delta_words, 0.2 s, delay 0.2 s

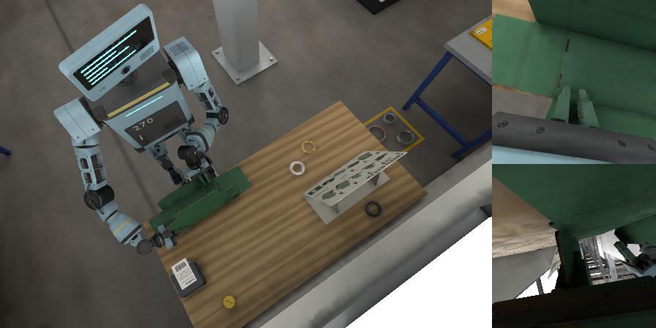R -401 1388 228, 79 35 50, -53 -1 85, 2. L -307 1371 457, 27 88 -40, -85 2 -53, 13. Base. Camera 1435, -7 93 37, 100 7 0

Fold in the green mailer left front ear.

R right 0 tipnear 1 close 2 L left 16 down 7 away 11 tipaway 0 open 1
